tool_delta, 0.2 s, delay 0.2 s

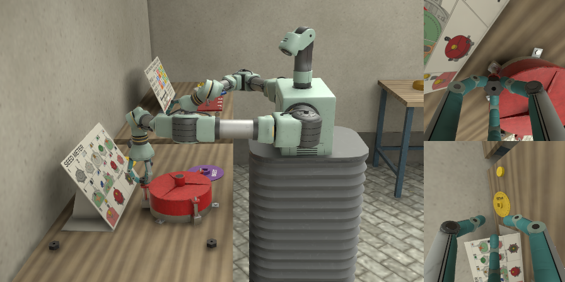R -206 609 1855, -78 58 25, 32 71 -63, 38, tips 0 -27 147, 23 14 146, -23 13 146. L -280 725 1467, -1 100 0, 39 1 92, 24, tips 0 19 145, 18 -11 146, -18 -10 146. Base. Camera 844, -1 37 93, 100 3 0

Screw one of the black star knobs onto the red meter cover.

R500500500500500500499t500500499i500500500m500500500 L499499502500500614485t500472482i465521470m536521470 B500500500
